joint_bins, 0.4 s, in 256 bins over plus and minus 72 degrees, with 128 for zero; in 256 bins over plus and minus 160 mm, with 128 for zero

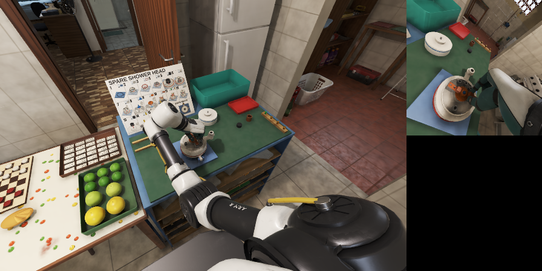R joints 34 -11 71 -49 -105 85, 524 -254 135, 0 -2 -100, -3 -100 2, 1, tips 16 35 125, 16 57 126, 7 45 63, -10 43 55, -22 42 51. Torso joints 439. Base. Camera 63 -41 701, 59 -33 -73, -48 -87 0

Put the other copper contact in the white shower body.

128 128 127 128 129 129 0 128 128 128 128 128 128 128 128 128 128 128 128 128 128 128 128 128 128 128
